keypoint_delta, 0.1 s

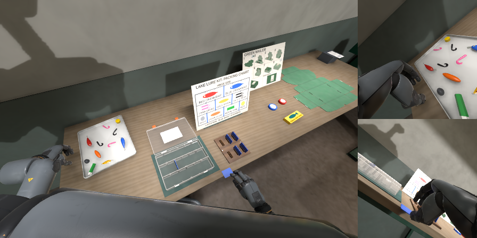R 277 693 134, -26 68 68, -25 -73 64, 25, tips 17 27 124, 25 68 125, 6 68 124, -13 40 66. L -545 631 218, -2 100 4, 40 4 -91, 34, tips 17 -21 123, 26 -72 124, 6 -72 124, -13 -40 66. Base. Head 6 54. Camera 729, 0 81 58, 100 0 0

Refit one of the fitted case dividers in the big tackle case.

R509520485482471526486470511t500501500i500497500m500498500r500500501 L500500500502500496498500504t500500500i500500500m500500500r500500500 B500500500
